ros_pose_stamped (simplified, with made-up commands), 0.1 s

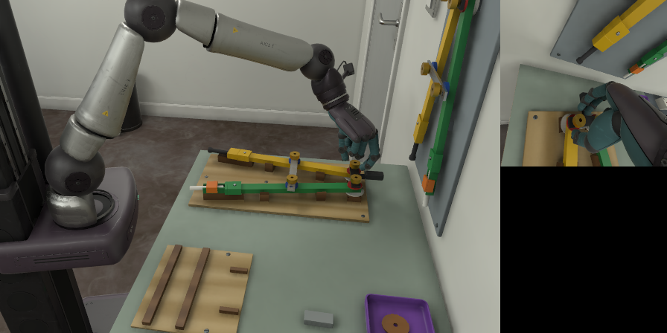R 665 17 70, -1 0 -100, 69 -72 -1, 34, tips 15 23 124, 23 72 125, 6 72 125, -10 40 63, -21 39 56. Base. Camera 335 -785 593, 9 83 -54, 99 -12 -1
pose: {position: {x: 0.6654, y: 0.0168, z: 0.0701}, orientation: {x: -0.928, y: -0.372, z: 0.005, w: 0.002}}
gripper: {position: 0.0338}
thumb: {thumb_x: 0.0151, thumb_y: 0.0230, thumb_z: 0.1241}
index: {index_x: 0.0234, index_y: 0.0719, index_z: 0.1252}
middle: {middle_x: 0.0058, middle_y: 0.0717, middle_z: 0.1253}
ring: {ring_x: -0.0097, ring_y: 0.0398, ring_z: 0.0628}
little: {little_x: -0.0215, little_y: 0.0394, little_z: 0.0564}
base: {forward: 0.0000, left: 0.0000, turn_left: 0.000}

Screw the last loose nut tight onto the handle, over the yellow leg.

pose: {position: {x: 0.6670, y: 0.0146, z: 0.0734}, orientation: {x: -0.795, y: -0.607, z: 0.000, w: 0.002}}
gripper: {position: 0.0342}
thumb: {thumb_x: 0.0153, thumb_y: 0.0229, thumb_z: 0.1241}
index: {index_x: 0.0233, index_y: 0.0715, index_z: 0.1252}
middle: {middle_x: 0.0058, middle_y: 0.0713, middle_z: 0.1254}
ring: {ring_x: -0.0097, ring_y: 0.0398, ring_z: 0.0648}
little: {little_x: -0.0214, little_y: 0.0393, little_z: 0.0579}
